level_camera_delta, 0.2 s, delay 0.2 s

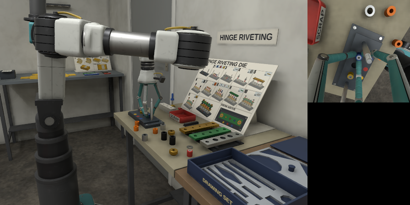R -25 321 951, 0 100 0, -95 0 -32, 14, tips 0 -13 199, 12 7 200, -12 7 199. Base. Camera 356, 0 27 96, 100 0 0

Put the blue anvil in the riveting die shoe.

R500500500500500500506t500497500i503502500m497501500 B500500500
